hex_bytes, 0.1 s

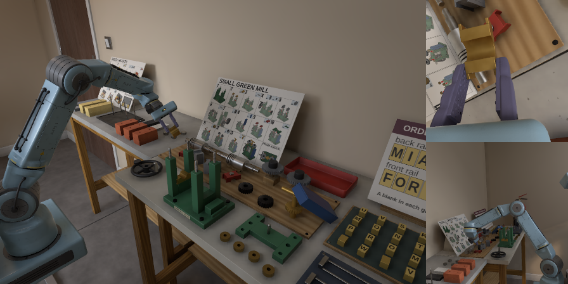R -183 411 1005, 53 75 -40, -84 41 -35, 31. Base. Camera 1369, 0 42 91, 100 1 0

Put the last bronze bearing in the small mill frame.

88D7AA7CA80079B996FFD800800800
